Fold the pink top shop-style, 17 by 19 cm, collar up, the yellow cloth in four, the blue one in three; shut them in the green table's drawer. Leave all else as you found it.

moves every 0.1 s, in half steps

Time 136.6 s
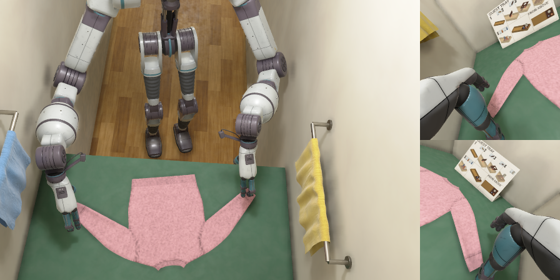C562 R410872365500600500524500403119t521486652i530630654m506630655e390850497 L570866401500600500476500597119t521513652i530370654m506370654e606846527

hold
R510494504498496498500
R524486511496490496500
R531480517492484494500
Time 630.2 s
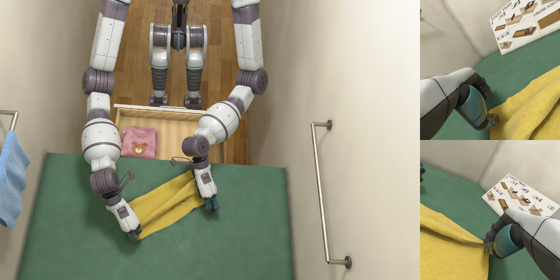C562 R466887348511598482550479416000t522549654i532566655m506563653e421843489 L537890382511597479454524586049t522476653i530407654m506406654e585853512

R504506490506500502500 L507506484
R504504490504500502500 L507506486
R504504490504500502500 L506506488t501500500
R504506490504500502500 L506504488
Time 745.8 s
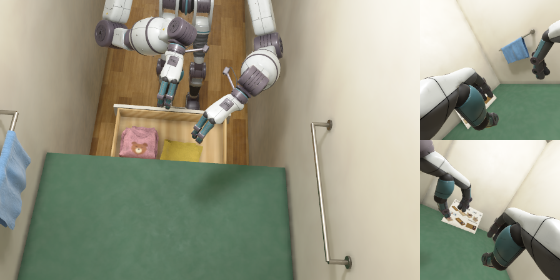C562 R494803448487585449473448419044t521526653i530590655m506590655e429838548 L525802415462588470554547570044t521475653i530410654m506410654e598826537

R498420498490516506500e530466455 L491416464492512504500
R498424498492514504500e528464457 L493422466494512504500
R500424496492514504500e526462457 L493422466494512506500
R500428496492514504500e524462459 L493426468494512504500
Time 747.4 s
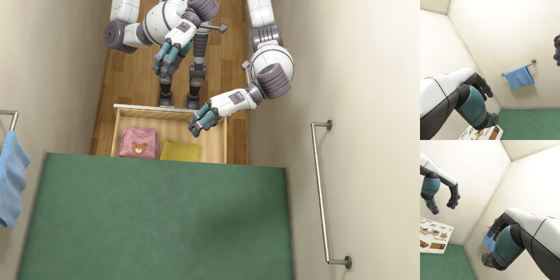C562 R492760446467574442456433440044t521526653i530590655m506590655e443815526 L521757396449581471565559549044t521475653i530410654m506410654e586790513

hold
L500504498
R500502498
L500500498
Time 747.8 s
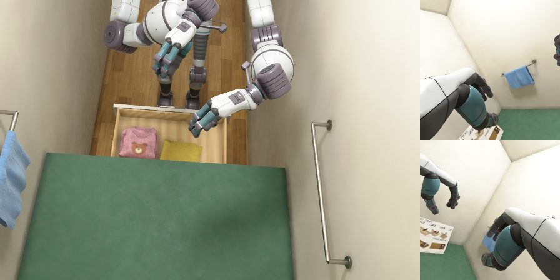C562 R492760446467574442456433440044t521526653i530590655m506590655e443815526 L521758395449581470565559549044t521475653i530410654m506410654e586790513

hold
hold
hold
B503500497
B512501490
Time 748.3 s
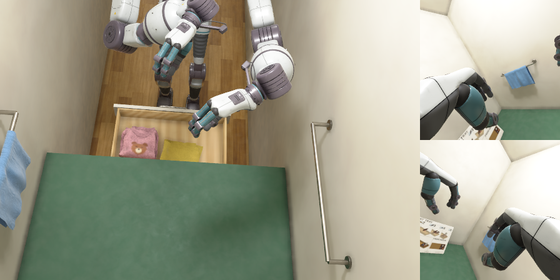C562 R492760446467574442456433440044t521526653i530590655m506590655e443815525 L521757395449581470565559549044t521475653i530410654m506410654e586790512

B524502479
B537502467
B547502457
B556502450
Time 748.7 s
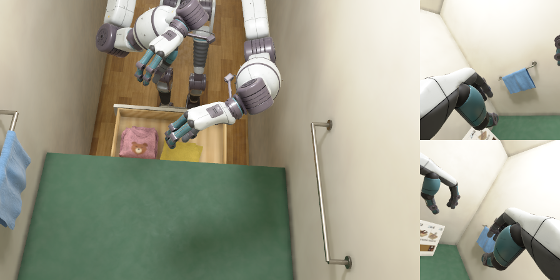C562 R476759435461574445451433444044t521526653i530590655m506590655e434815518 L500757381446581475569559543044t521475653i530410654m506410654e576791491

B561502446
B563502444
B563502444
B560502446
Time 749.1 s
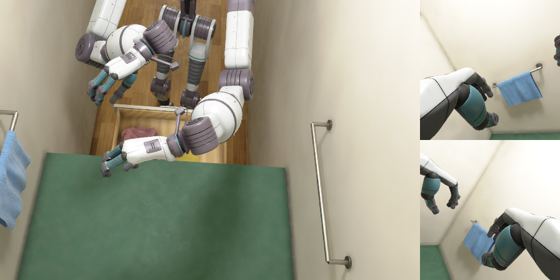C562 R443760415453574452442433453044t521526653i530590655m506590655e416815504 L458757358443581485575559531044t521475653i530410654m506410654e551790455

B554502451
B546502458
B536502467
B524501478
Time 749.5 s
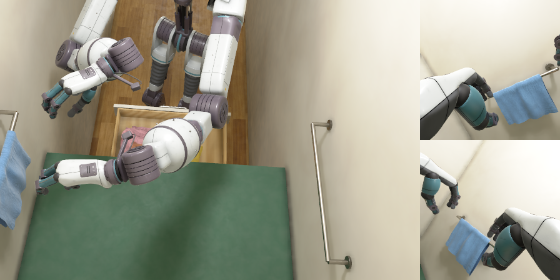C562 R415761403447575459436434461044t521526653i530590655m506590655e401815496 L422759345442581493579558521044t521475653i530410654m506410654e528790430

B512501489
hold
hold
hold
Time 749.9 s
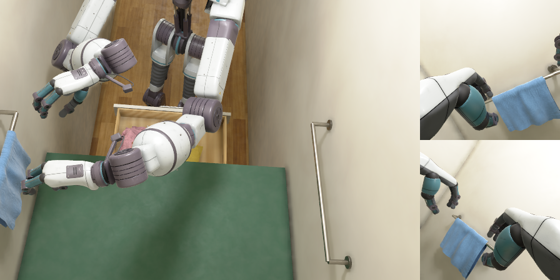C562 R411760403446574460436433462044t521526653i530590655m506590655e399815495 L417758345442581493579558519044t521475653i530410654m506410654e525790426

hold
hold
hold
hold
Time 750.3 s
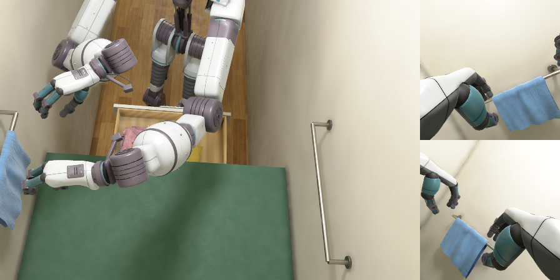C562 R411760403446574460436433462044t521526653i530590655m506590655e399815496 L418758345441581493579559519044t521475653i530410654m506410654e525790427

hold
hold
R488496492500502498500 L486496499
R475496481502504496500 L468498495500502498500
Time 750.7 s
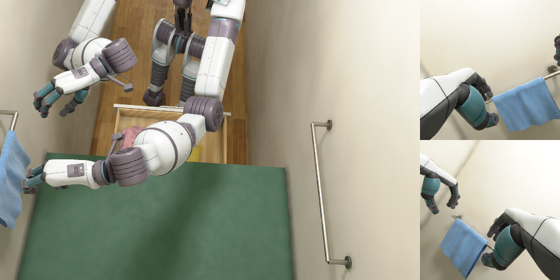C562 R411760403446574460436433462044t521526653i530590655m506590655e399815495 L418757345441581493579559519044t521475653i530410654m506410654e524790426

R465496475502504494500 L454500494
R459500472502504492500 L452504494500502496500
R457500470502504492500 L448504494500502496500
R455494468502506492500e494480490 L444500492500502496500
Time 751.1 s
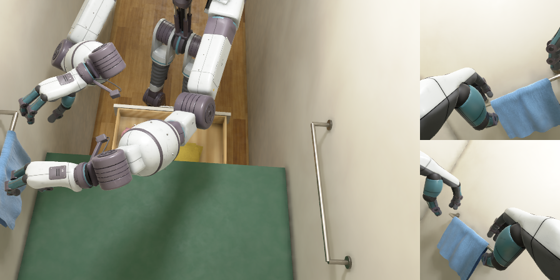C562 R404760398449578464431438463044t521526653i530590655m506590655e399812493 L408758344443582495580557518044t521475653i530410654m506410654e516783426

R453498466504506492500e494478490 L442504492500502496500
R451498466504506492500e496480490 L442504492500502496500
R455498468502504492500e498482490 L446504492
R461498470500504492500e498484490 L452502494498500498500
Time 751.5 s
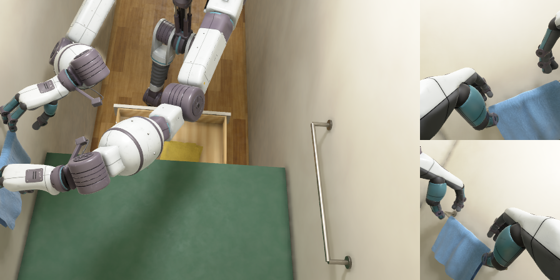C562 R392759390453582469425444465044t521526653i530590655m506590655e399807490 L394758341445584496582555517044t521475653i530410654m506410654e506773427

R467500475500504494500 L458502496500502496500
R473498481502502496500 L466500497
R484496489 L480496497
hold
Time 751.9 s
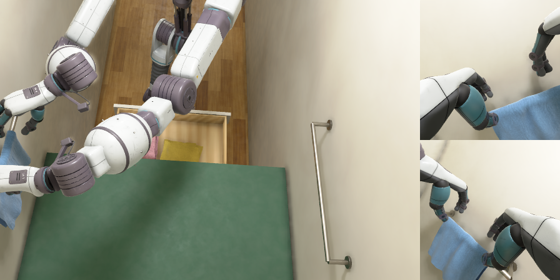C562 R387759385455585471423447465044t521526653i530590655m506590655e399804489 L387759341447585497583553516044t521475653i530410654m506410654e499765429

hold
hold
hold
hold
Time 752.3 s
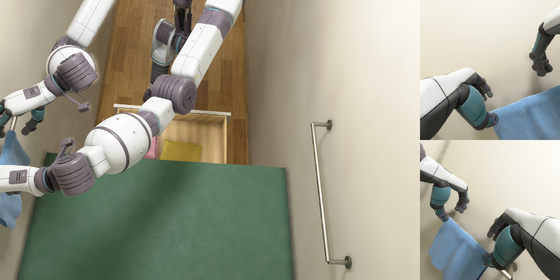C562 R387759385455584471423447465044t521526653i530590655m506590655e398804489 L387758341447584497583553516044t521475653i530410654m506410654e499765428

R498502500 L498502500
hold
L498500500
R500500500
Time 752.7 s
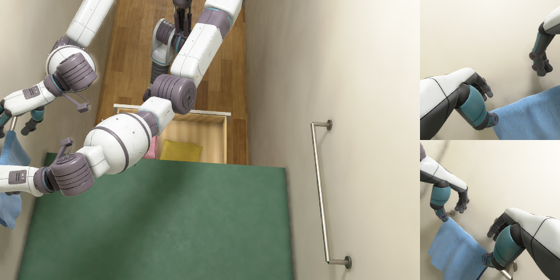C562 R387759385455584471423447465044t521526653i530590655m506590655e398804489 L387759341447584497583553516044t521475653i530410654m506410654e499765429

hold
hold
R496506498 L496506500
R494512496 L494512500
R492516494 L490518500
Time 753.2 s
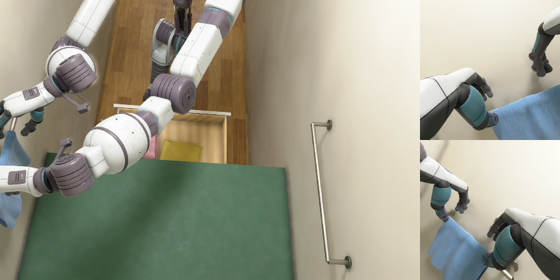C562 R386760385455584471423447465044t521526653i530590655m506590655e398805489 L386759341446584497583553516044t521475653i530410654m506410654e498765429

R490518494 L488520498
R488518494 L488520498
R488520492 L488522500
R488522492 L486524499
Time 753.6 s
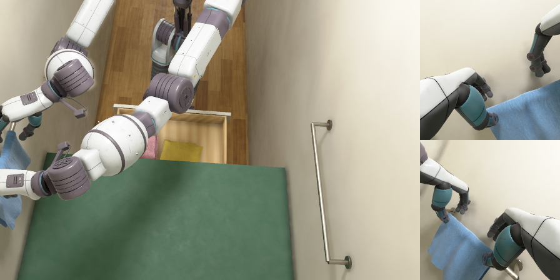C562 R384764383455584471423447465044t521526653i530590655m506590655e398807491 L384765340447584497583553516044t521475653i530410654m506410654e496766430

R488522492 L484524499
R488520492 L486522499
R488520494 L488518500
R490518496 L492518498
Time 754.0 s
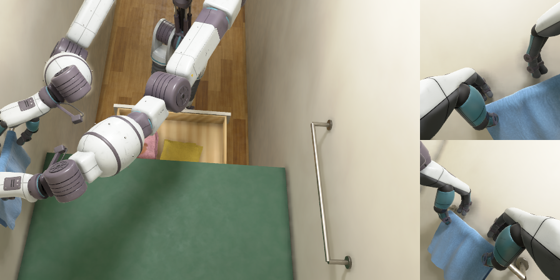C562 R382768382455584471423447465044t521526653i530590655m506590655e398809492 L381769340447584497583553516044t521475653i530410654m506410654e494766431

R494512496 L492514500
R498506496 L496508500
hold
hold
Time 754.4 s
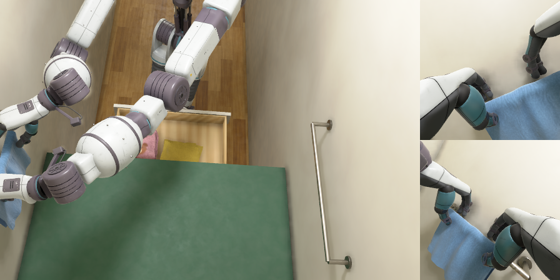C562 R380771381455584471423447465044t521526653i530590655m506590655e398810493 L380771340446584497583553516044t521475653i530410654m506410654e493765431

L500500500
Rt500503500i500498500m500498500 Lt500496500i500501500m500502500
Rt500506500i500495500m500495500 Lt500493500i500504500m500505500
Rm500495500
Rt500504500i500495500m500495500 Lt500495500i500504500m500505500
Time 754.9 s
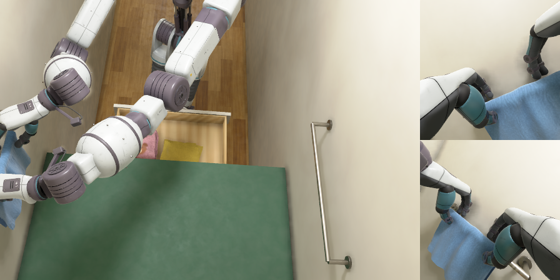C562 R380771381455584471423447465035t521530653i529586655m506586655e398810493 L380771340447584497583553516035t521469653i530413654m506414654e493765431

Rt500504500i500495500m500495500 Lt500496500i500504500m500505500
Ri500495500m500495500 Lt500496500i500504500m500505500
Rt500504500i500495500m500495500 Lt500496500i500504500m500505500
Rt500504500i500495500m500495500 Lt500496500i500504500m500505500
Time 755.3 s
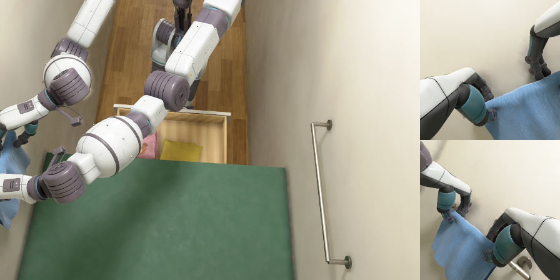C562 R380771381455584471423447465026t521534653i529581655m506580655e398810493 L380771340447584497583553516025t522464653i530418654m506420654e493765431

Rt500504500i500494500m500495500 Lt500496500i500504500m500505500
R500500500t500504500i500494500m500495500 Lt500496500i500504500m500505500
Rt500504500i500497499m500495500 Lt500496500i500504500m500505500
Rt500504500m500495500 Lt500495500i500504500m500505500
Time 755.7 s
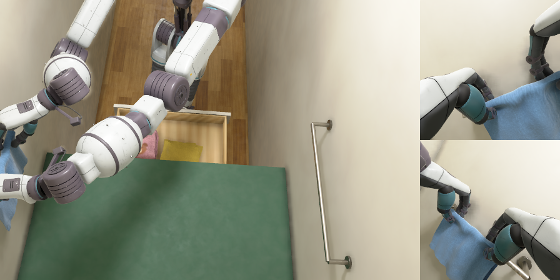C562 R380770381455584471423447466017t522539653i529579656m506574655e398810493 L380771340447584497583553516017t521461654i530423654m506424655e493765431

Rt500504500m500495500 Lt500494499i500505500m500506499
Rt500505500m500494500 Lt500493499i500505500m500504499
Rt499506500i500498500m500494500 Lt500498499i500505500m500502499
Rt499502499m500493499 Li500505500
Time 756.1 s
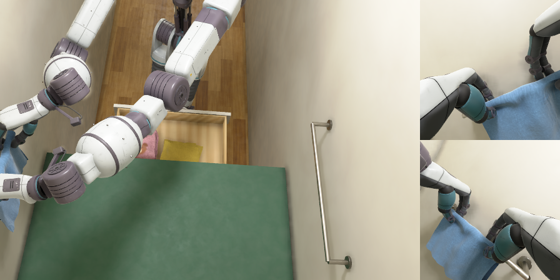C562 R380770381455584471423447466015t522540654i529580655m505570656e398810493 L380771340447584497583553516014t521460654i530428655m505425656e493765431

Rt500506498i500495499m500496498 Li500505500
Rt500512497i500491498m501494497 Li500506500
Rt501516496i500489497m501493496 Li500507500
Ri500489497 Li500509499
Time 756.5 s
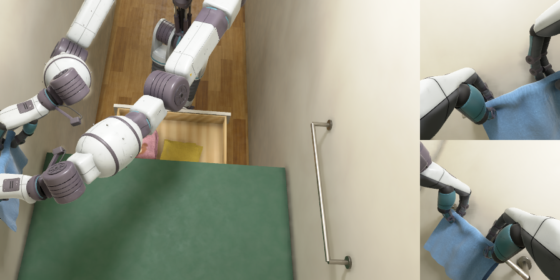C562 R380770381455584471423447466013t522541654i529579655m506570656e398810493 L380771340447584497583553516013t521461654i530431656m505425656e493765431

Lt501495499i499506498m500503499
Lt501490498i499509496m501505498
Lt502485496i499512495m501507497
R500502500500500500500 Lt502484496
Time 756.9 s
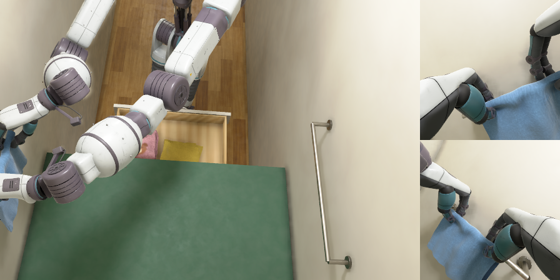C562 R380770381455584471423447466013t523541654i529579655m506570656e398810493 L379771340447584497583553516011t520461654i530432656m506426655e493765431

Li499512496
hold
hold
hold
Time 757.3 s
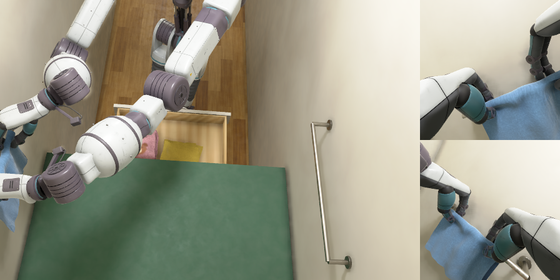C562 R380770381455584470423447466013t523541654i529579655m506570656e398810493 L379771340447584497583553516011t520460654i530432656m506426655e493765431

hold
hold
hold
hold
